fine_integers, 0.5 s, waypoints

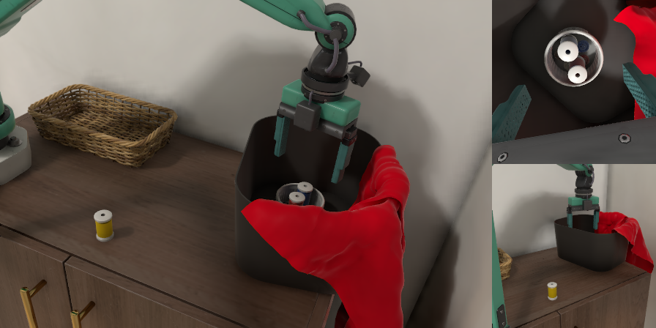R 539 -253 121, 0 0 -100, 59 -81 0, 99. Camera 232 -803 511, 28 78 -55, 96 -28 9
53868,-25281,12128,29841,9779,22,9878

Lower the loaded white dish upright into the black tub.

53843,-25226,18359,29843,9771,14,9878
